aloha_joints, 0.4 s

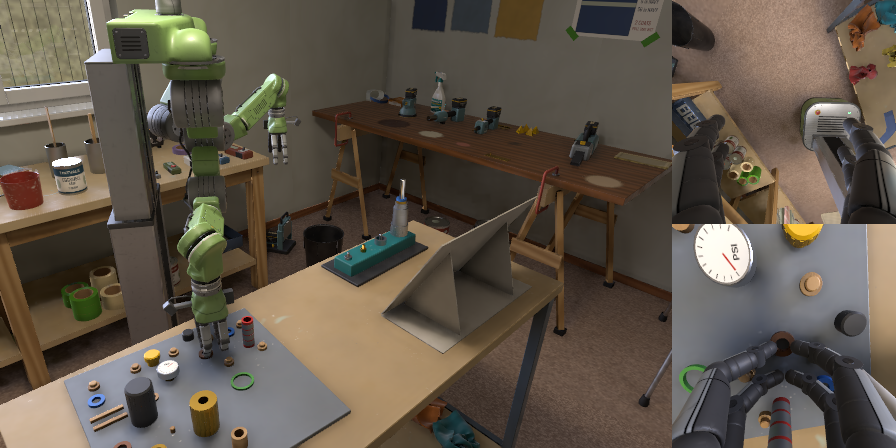R joints 93 -51 78 73 137 124 -57, 66 -483 27, 0 0 -100, -19 98 0, 14, tips 18 -15 146, 18 15 145, -18 8 143, -18 -8 144. L joints 38 -41 96 63 106 164 158, 345 401 167, 0 0 -100, 0 -100 0, 126, tips 18 74 147, 18 -74 147, -18 -74 147, -18 74 147. Torso joints 735. Base. Camera 97 -1373 751, 24 87 -44, 97 -25 2
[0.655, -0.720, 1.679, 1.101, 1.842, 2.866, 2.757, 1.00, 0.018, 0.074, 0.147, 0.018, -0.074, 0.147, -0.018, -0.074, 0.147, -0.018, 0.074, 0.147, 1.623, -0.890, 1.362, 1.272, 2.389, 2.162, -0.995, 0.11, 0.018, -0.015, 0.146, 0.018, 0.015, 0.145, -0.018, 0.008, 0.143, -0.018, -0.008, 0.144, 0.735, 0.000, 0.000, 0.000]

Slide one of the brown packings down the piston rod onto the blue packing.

[0.655, -0.720, 1.680, 1.101, 1.841, 2.866, 2.757, 1.00, 0.018, 0.074, 0.147, 0.018, -0.074, 0.147, -0.018, -0.074, 0.147, -0.018, 0.074, 0.147, 1.623, -0.898, 1.379, 1.273, 2.378, 2.183, -1.007, 0.00, 0.019, -0.003, 0.141, 0.018, -0.002, 0.139, -0.018, -0.002, 0.139, -0.018, 0.002, 0.139, 0.735, 0.000, 0.000, 0.000]
